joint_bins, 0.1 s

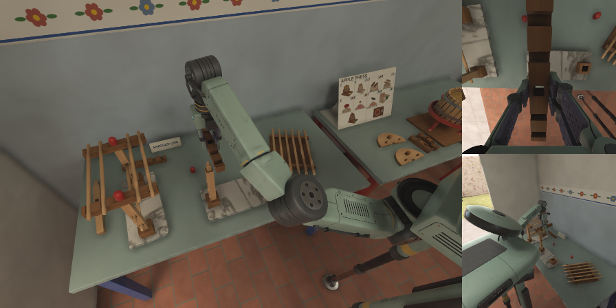R joints -60 113 76 61 75 112 12, 752 259 1088, 1 0 -100, -33 -94 0, 28. Torso joints 619. Base. Camera 349 509 1590, 49 -41 -76, -64 -77 0

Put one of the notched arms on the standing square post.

121 127 127 133 128 127 130 36 128 128 128 128
